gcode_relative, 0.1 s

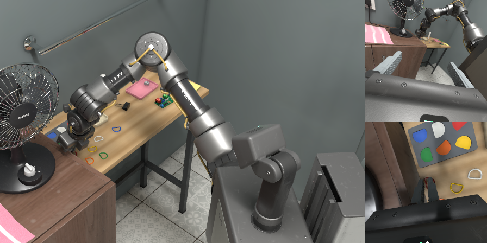R 515 -557 25, 25 -30 -92, -77 -64 0, 10. L 372 81 203, 11 -99 -11, -99 -12 11, 110. Camera 401 718 1252, -14 -74 -65, -99 12 8

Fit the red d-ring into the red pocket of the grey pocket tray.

T1 G91 G1 X0.3 Y0.0 Z-3.4
